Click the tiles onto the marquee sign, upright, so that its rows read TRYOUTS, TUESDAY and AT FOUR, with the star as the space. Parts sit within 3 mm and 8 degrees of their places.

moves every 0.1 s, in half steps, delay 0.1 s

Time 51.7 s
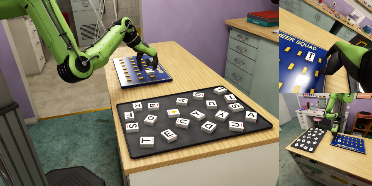C528 R503597486495599511600505502027t515518624i515575625m506544574r490540566e443564418

B500500436
B500500443
B500500455
B500500471
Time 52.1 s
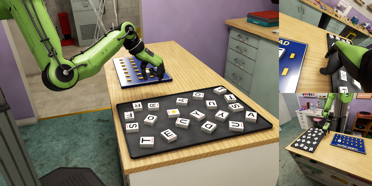C528 R507597460497599512598505483027t515518624i515575625m506544574r490540566e435564405

R501500502 B500500488
R500500504
hold
hold
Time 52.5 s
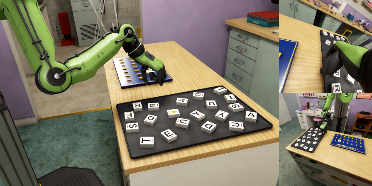C528 R508597453497599512597505478027t515518624i515575625m506544574r490540566e432564402

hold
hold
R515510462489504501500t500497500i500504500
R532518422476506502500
